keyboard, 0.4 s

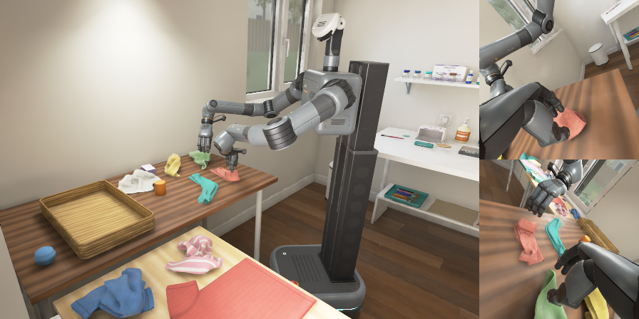R -166 538 1559, 0 100 -1, -16 -1 -99, 40, tips 17 18 124, 26 76 124, 6 75 125, -15 75 121. L -23 552 1339, 3 98 20, -15 21 -97, 30, tips 17 -24 124, 26 -70 125, 6 -70 125, -15 -70 121. Base. Camera 1378, 1 36 93, 100 -2 0

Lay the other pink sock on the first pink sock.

L> a2 f4 w12 k3 q5 l1 middle 0 -2 0 ring 0 -2 0
